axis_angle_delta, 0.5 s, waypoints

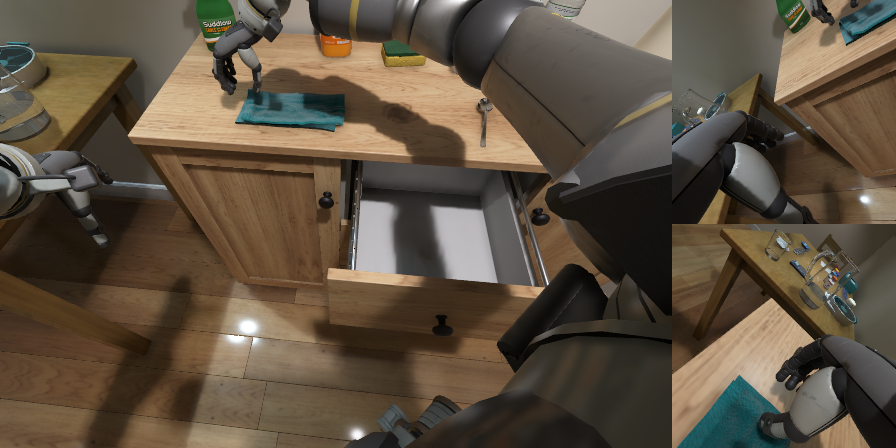R 818 -241 854, 0 0 -100, 68 73 0, 33, tips 13 16 104, 18 63 105, 3 62 105, -11 62 102, -23 64 92. L 677 40 870, 4 -1 -100, -95 30 -4, 81, tips 13 10 103, 18 -89 104, 3 -89 105, -11 -90 102, -24 -88 86. Camera 306 -45 1184, 43 -35 -83, -63 -77 0

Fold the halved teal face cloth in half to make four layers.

right position: -1.9 0.8 -3.5; rotation: -0.78 0.63 0.01 2.0; thumb: 0.0 0.0 0.0; index: 0.0 0.0 0.0; middle: 0.0 0.1 0.1; ring: -0.1 -0.1 0.1; little: 0.0 0.1 0.0
left position: 0.0 0.0 0.0
